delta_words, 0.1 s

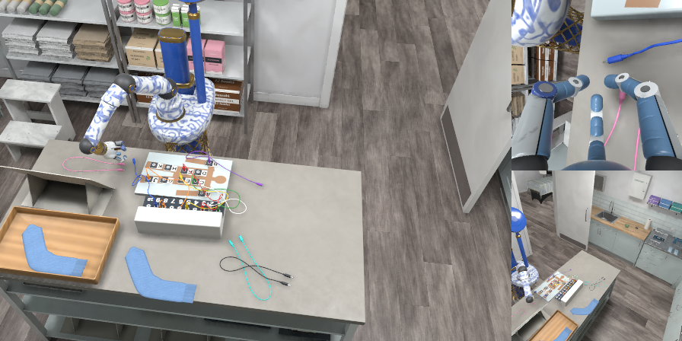R -645 1723 1563, 36 76 53, -40 64 -65, 24, tips 0 -20 146, 17 10 147, -18 10 147. Base. Camera 1796, 1 76 65, 100 -1 0

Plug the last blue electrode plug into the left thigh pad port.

R right 7 near 12 tipaway 1 ccw 18 close 1t500501500i500501500m500500500 B500500500
